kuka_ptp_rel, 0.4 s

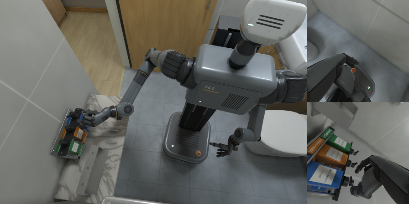R joints -48 34 16 114 -85 -49 53, 310 -616 994, 4 -100 6, 94 6 35, 24, tips 17 18 123, 26 74 125, 6 44 74, -13 40 66. L joints -55 15 -8 118 -151 50 -109, 195 139 662, 11 -76 -64, -26 -64 72, 96, tips 17 13 122, 29 -106 123, 6 -107 125, -18 -107 121. Torso joints 655. Base. Camera 510 -174 1700, -46 -15 -87, -28 96 -2

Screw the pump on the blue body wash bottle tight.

R: PTP_REL {A1 8.61, A2 -6.89, A3 -0.50, A4 2.26, A5 8.44, A6 -5.95, A7 -7.06}
R: GRIP(24.3)
